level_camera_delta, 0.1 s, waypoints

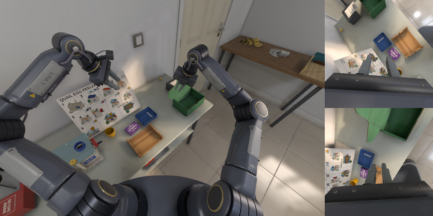R 91 464 531, -24 95 18, 89 29 -35, 13. L -212 372 460, 34 89 30, 2 31 -95, 37. Base. Camera 1558, 0 77 64, 100 0 0

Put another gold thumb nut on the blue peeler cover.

R502501501500500500500 L501500500500500500500 B542454489
